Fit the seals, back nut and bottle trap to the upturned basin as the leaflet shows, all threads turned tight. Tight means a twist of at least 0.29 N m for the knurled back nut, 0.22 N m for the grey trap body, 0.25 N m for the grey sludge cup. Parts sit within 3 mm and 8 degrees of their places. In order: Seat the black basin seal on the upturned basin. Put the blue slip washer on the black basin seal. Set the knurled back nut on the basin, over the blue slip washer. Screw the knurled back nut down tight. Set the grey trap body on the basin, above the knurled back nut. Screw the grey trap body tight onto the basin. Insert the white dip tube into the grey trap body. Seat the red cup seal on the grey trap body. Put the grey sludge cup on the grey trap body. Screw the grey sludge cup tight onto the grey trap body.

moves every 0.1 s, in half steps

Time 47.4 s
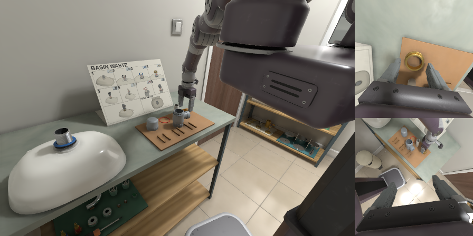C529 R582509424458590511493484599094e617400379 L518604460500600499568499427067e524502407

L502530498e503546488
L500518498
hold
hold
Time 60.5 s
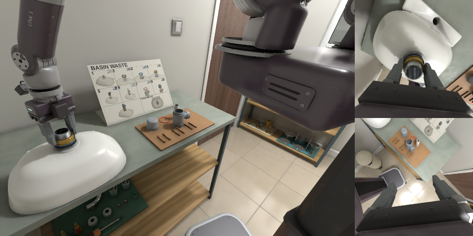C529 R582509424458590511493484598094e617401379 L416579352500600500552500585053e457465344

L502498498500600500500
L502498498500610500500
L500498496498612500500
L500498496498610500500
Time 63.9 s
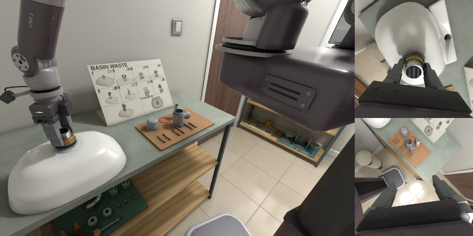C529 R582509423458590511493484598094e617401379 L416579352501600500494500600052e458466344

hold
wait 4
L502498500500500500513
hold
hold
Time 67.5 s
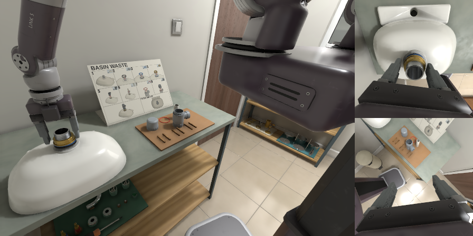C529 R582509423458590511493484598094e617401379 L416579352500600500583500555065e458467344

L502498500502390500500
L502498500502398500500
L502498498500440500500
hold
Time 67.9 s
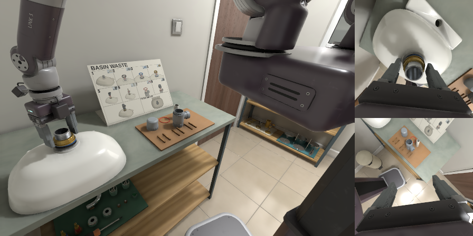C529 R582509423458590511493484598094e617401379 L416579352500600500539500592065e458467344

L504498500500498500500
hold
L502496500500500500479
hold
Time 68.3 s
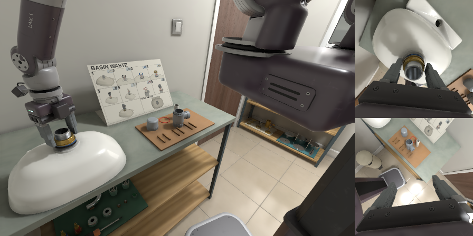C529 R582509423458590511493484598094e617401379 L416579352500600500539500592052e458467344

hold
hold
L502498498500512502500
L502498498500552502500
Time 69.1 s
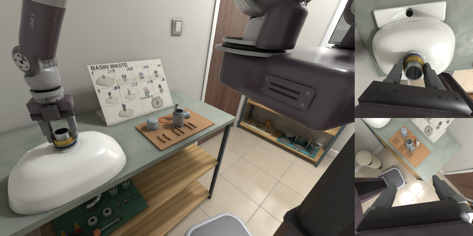C529 R582509424458590511493484599094e617401379 L416579352500600500595500530053e458467344

L498498496500614502500
L498498496498614502500
L496498494498612502500
L494498494498612502500
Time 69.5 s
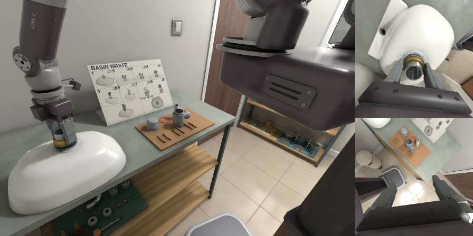C529 R582509424458590511493484599094e617401379 L417579352501600500586500449053e458467344

L494498496498612502500
L492498496498614502500
L492498496498614502500
L490498499500612502500
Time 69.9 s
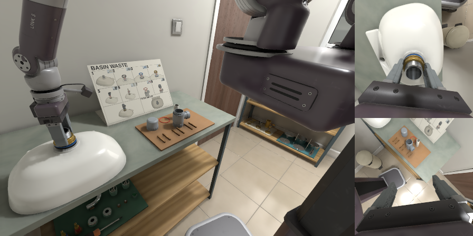C529 R582509423458590511493484598094e617401379 L417580352501600500520500402052e458467344

L490498499500612504500
L490500501500612504500
L490500501500614504500
L490500503500612504500
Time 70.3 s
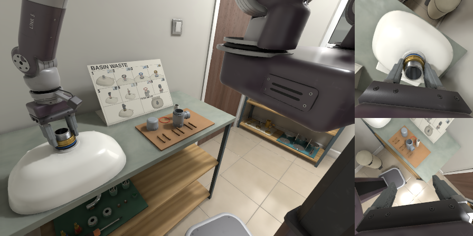C529 R583509423458590511493484598094e617401379 L417580351501600500442501419052e458467344

L492500502500612502500
L492500504500614502500
L492500504500612502500
L494500504500612502500
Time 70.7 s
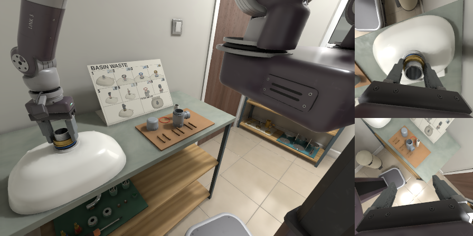C529 R582509423458590511493484598094e617401379 L417580351501600500401501489052e458467344

L494500506500612502500
L496500506500612502500
L496500506500614502500
L498500506500612502500
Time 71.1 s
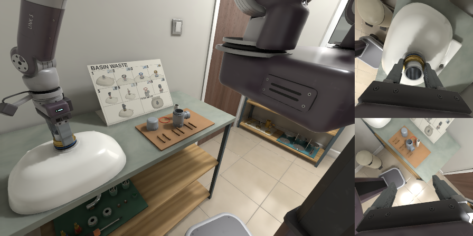C529 R582509423458590511493484598094e617401379 L416580351501600500425501566052e458467344

L498500506500614502500
L500500504500612502500
L500500504500604502500
L500500504500562500500
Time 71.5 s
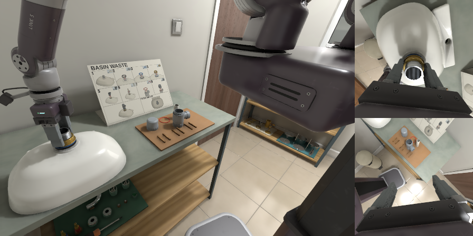C529 R582509423458590511493484598094e617401379 L416580352500600500490500600052e458467344

L500500502500524500500
hold
hold
L502498500500500500500
hold
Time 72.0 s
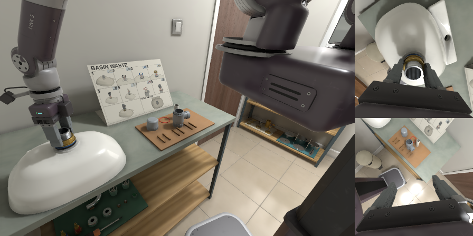C529 R582509423458590511493484598094e617401379 L416580352500600500494500600052e458467344

hold
hold
L502498500500500500513
hold
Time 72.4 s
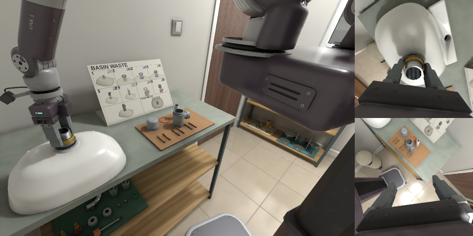C529 R582509423458590511493484598094e617401379 L416580352500600500494500600065e458467344

hold
hold
L502498500500496500500
L502498500500458502500
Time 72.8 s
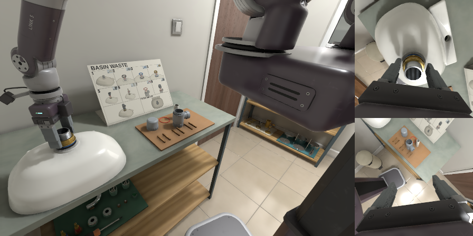C529 R582509423458590511493484598094e617401379 L416580352500600500489500599065e458468344

L502498500502416502500
L504498500502396500500
L504498500500390500500
L502498500500390500500
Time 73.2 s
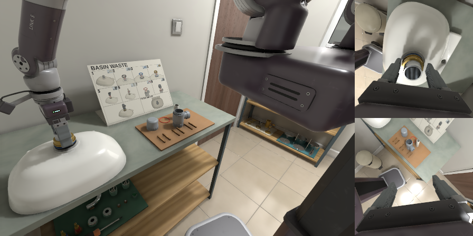C529 R582509423458590511493484598094e617401379 L416580352500600500422500562065e458467344

L504496500502390500500
L504496500502392500500
L504498500500390500500
L504498500500390500500
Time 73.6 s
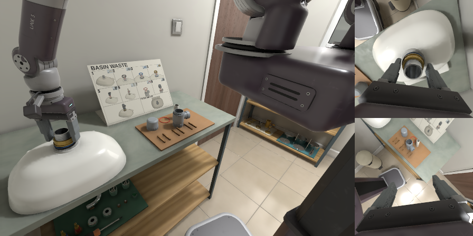C529 R582509423458590511493484598094e617401379 L416580352500600500401500485065e458467344

L502498500502390500500
L502498498502390500500
L504498498502390500500
L504498500500392500500
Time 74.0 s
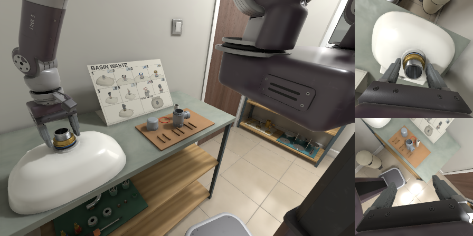C529 R582509423458590511493484598094e617401379 L416580352500600500445500417065e458467344

L502498500500390500500
L502498500502390500500
L504498500502390500500
L502496500502390500500
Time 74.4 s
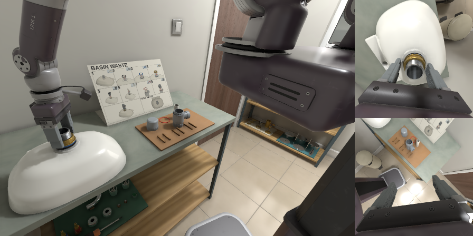C529 R582509423458590511493484598094e617401379 L416580352500600500524500403065e458467344

L502496500502388500500
L502498498500390500500
L502498498500390500500
L502498500502390500500
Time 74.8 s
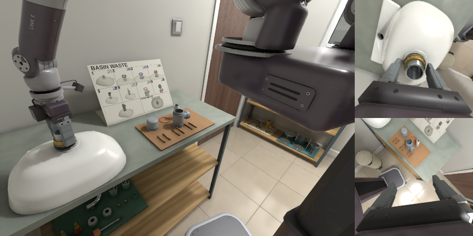C529 R582509423458590511493484598094e617401379 L416580352500600500588500453065e458467344

L502498500502390502500
L504498500500390500500
L504496500500390500500
L502496500500392500500
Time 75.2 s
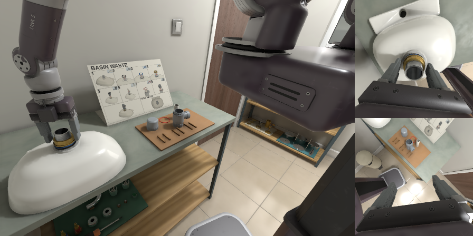C529 R582509423458590511493484598094e617401379 L416580352500600500594500533065e458467344

L502498500502390500500
L502498500502390502500
L502498498500396502500
L502496500500432500500
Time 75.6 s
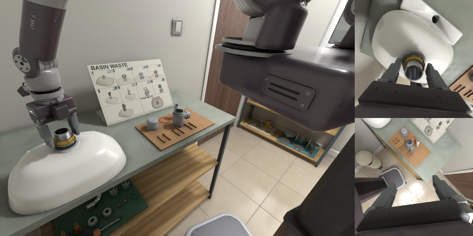C529 R582509423458590511493484598094e617401379 L416580352500600500544500590065e458467344

L502496500500474500500
hold
hold
L502498500500502500479
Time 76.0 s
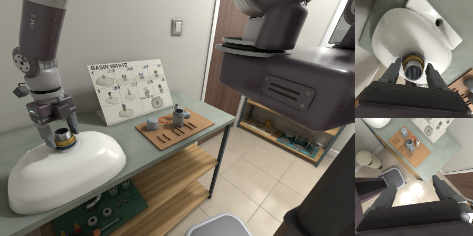C529 R582509423458590511493484598094e617401379 L416580352500600500539500592065e458467344

hold
L502498498500500500500
L504498500
L504498500500504500500
L504498500500542500500
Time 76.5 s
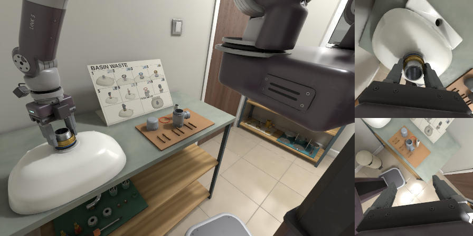C529 R582509423458590511493484598094e617401379 L416580352500600500540500592053e458467344

L504498500500586500500
L504498500500606500500
L502498498498610500500
L502498498498610500500
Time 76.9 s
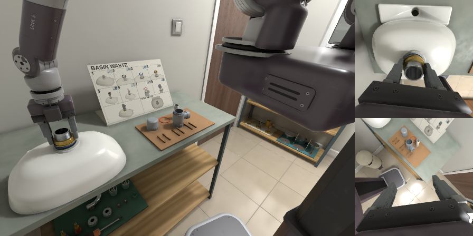C529 R582509424458590511493484598094e617401379 L416580352500600500591500542053e458467344

L502498498498612500500
L500498498500612500500
L500498498500612502500
L498498498498610502500
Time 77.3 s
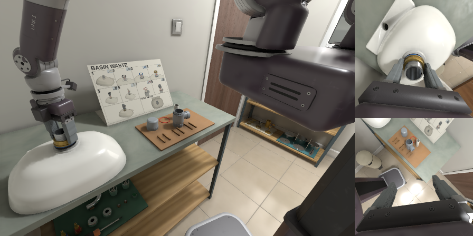C529 R582509423458590511493484598094e617401379 L417580352500600500592500462053e458467344

L498498498498612502500
L498498498498614502500
L496498498498612502500
L496498498498612500500
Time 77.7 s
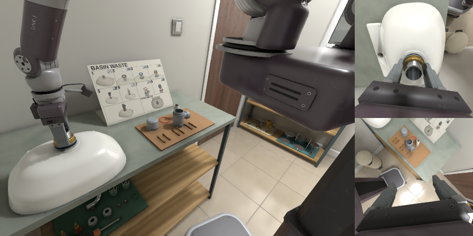C529 R582509423458590511493484598094e617401379 L417580352500600500534500406053e459467344

L496498500498612500500
L496500500498612502500
L496500500500610502500
L496500502500610502500
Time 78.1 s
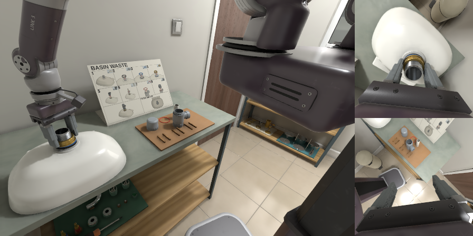C529 R582509423458590511493484598094e617401379 L417580351501600500453501412053e458468344

L496500502498612502500
L496500504500612502500
L496500504500610502500
L498500504500614502500
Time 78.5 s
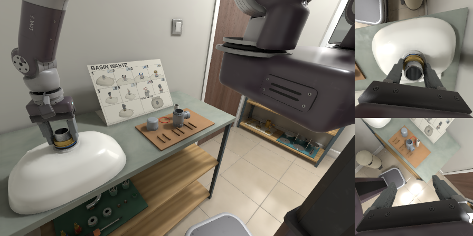C529 R582509423458590511493484598094e617401379 L417580351501600500403501475053e458468344

L498500504500612502500
L498500504500610502500
L500500504500612502500
L500500504500612502500
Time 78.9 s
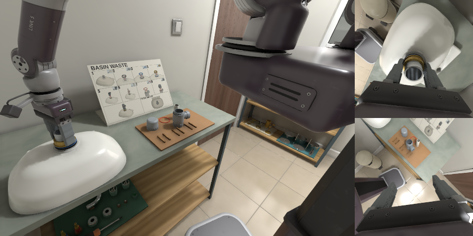C529 R582509423458590511493484598094e617401379 L416580351501600500416501554053e458468344

L502500504500614502500
L502500504500612502500
L502500504500606500500
L502500504500568500500
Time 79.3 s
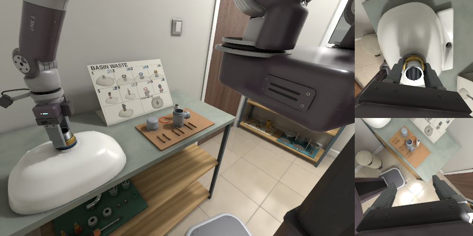C529 R582509423458590511493484598094e617401379 L416580352500600500484500599053e458468344

L504500502500526500500
hold
hold
L502498500
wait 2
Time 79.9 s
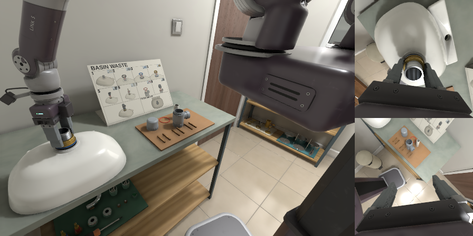C529 R582509423458590511493484598094e617401379 L416580352500600500495500600053e458468344

hold
L502498500500500500512
hold
L502498500500498500500
